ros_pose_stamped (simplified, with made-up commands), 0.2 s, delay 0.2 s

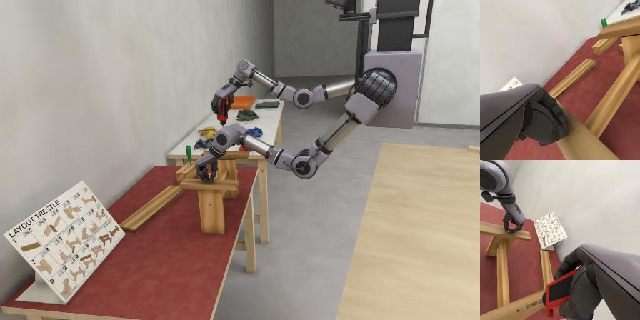R 730 -44 465, 16 -1 -99, 54 84 8, 31, tips -7 19 121, 22 61 123, 5 70 124, -13 77 122, -32 65 110. L 652 269 255, 0 0 -100, -100 5 0, 4, tips 15 -38 125, 21 -57 125, 5 -57 125, -11 -40 66, -27 -38 59. Base. Camera -29 1371 801, 41 -85 -34, -91 -42 -6
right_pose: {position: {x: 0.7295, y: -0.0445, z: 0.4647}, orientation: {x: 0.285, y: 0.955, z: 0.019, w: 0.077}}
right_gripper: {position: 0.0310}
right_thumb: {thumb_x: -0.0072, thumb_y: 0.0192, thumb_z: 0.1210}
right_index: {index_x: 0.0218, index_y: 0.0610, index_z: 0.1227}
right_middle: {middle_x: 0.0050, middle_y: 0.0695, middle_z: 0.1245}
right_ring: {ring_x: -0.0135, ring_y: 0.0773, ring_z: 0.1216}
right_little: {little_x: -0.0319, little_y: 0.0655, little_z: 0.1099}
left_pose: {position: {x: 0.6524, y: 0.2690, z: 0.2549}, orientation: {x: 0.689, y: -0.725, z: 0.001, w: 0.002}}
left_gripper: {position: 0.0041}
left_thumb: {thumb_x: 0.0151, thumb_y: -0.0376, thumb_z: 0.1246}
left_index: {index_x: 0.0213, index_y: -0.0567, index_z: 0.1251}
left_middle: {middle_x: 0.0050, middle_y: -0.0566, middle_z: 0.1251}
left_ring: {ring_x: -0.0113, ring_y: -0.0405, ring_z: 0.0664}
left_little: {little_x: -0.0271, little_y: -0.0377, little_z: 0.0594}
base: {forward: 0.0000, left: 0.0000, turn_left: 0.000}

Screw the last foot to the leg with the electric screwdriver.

right_pose: {position: {x: 0.7296, y: -0.0448, z: 0.4453}, orientation: {x: 0.281, y: 0.956, z: 0.019, w: 0.077}}
right_gripper: {position: 0.0162}
right_thumb: {thumb_x: 0.0112, thumb_y: 0.0671, thumb_z: 0.1040}
right_index: {index_x: 0.0198, index_y: 0.0398, index_z: 0.1123}
right_middle: {middle_x: 0.0050, middle_y: 0.0547, middle_z: 0.1195}
right_ring: {ring_x: -0.0105, ring_y: 0.0707, ring_z: 0.1207}
right_little: {little_x: -0.0258, little_y: 0.0669, little_z: 0.1094}
left_pose: {position: {x: 0.6516, y: 0.2681, z: 0.2518}, orientation: {x: 0.689, y: -0.725, z: 0.000, w: -0.004}}
left_gripper: {position: 0.0059}
left_thumb: {thumb_x: 0.0146, thumb_y: -0.0352, thumb_z: 0.1249}
left_index: {index_x: 0.0214, index_y: -0.0565, index_z: 0.1255}
left_middle: {middle_x: 0.0050, middle_y: -0.0566, middle_z: 0.1255}
left_ring: {ring_x: -0.0114, ring_y: -0.0405, ring_z: 0.0665}
left_little: {little_x: -0.0271, little_y: -0.0378, little_z: 0.0590}
base: {forward: 0.0002, left: 0.0000, turn_left: 0.000}
